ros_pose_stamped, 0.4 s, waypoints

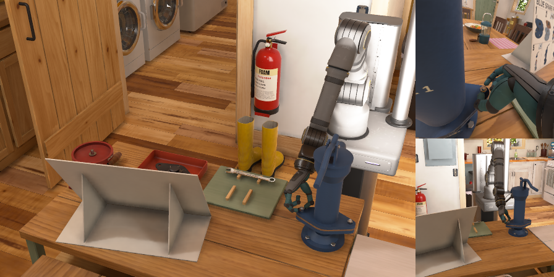R 507 -32 76, 34 43 -84, 73 -68 -5, 11, tips 14 23 90, 15 56 91, 6 36 59. Base. Camera 1646 207 1035, -77 -36 -53, -41 91 -2
pose: {position: {x: 0.5074, y: -0.0324, z: 0.0758}, orientation: {x: -0.882, y: -0.374, z: -0.252, w: 0.134}}
gripper: {position: 0.0109}
thumb: {thumb_x: 0.0142, thumb_y: 0.0227, thumb_z: 0.0904}
index: {index_x: 0.0146, index_y: 0.0562, index_z: 0.0914}
middle: {middle_x: 0.0056, middle_y: 0.0363, middle_z: 0.0593}
base: {forward: 0.0000, left: 0.0000, turn_left: 0.000}

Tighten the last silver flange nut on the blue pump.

pose: {position: {x: 0.5054, y: -0.0332, z: 0.0748}, orientation: {x: -0.816, y: -0.527, z: -0.199, w: 0.128}}
gripper: {position: 0.0113}
thumb: {thumb_x: 0.0143, thumb_y: 0.0223, thumb_z: 0.0904}
index: {index_x: 0.0146, index_y: 0.0568, index_z: 0.0912}
middle: {middle_x: 0.0056, middle_y: 0.0366, middle_z: 0.0617}
